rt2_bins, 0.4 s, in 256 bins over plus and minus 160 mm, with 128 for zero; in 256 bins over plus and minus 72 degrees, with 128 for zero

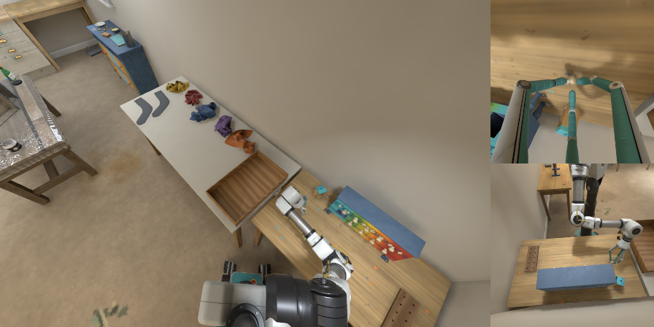R 517 -330 839, 13 -42 -90, 95 33 -1, 24, tips 0 -20 199, 15 9 199, -15 9 198. Base. Camera 44 -3 2042, 54 4 -84, 8 -100 0

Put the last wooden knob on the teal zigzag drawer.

0 130 124 117 128 128 128 211 128 128 128 128 128 128 128 128 128 128 128 128
